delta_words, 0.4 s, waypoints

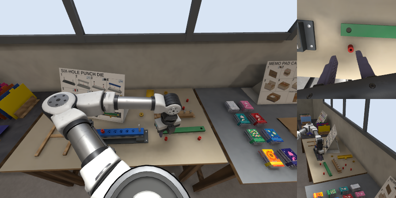R 86 537 287, 0 100 0, 94 0 33, 40. Base. Camera 612, 0 71 71, 100 0 0

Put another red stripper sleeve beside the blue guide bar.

R right 11 down 18 cw 2 B500500500
